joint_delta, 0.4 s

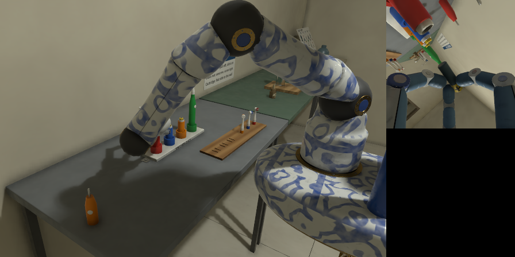R joints -53 57 -21 96 -62 82 124, 538 66 956, 37 -93 -8, 39 8 92, 12, tips 0 -15 131, 16 8 133, -9 2 133. Torso joints 514. Base. Camera 40 739 1274, 46 -79 -41, -86 -51 4

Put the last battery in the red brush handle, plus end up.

R486555497506442479493488t500501500i494498497m506500496 B500500500
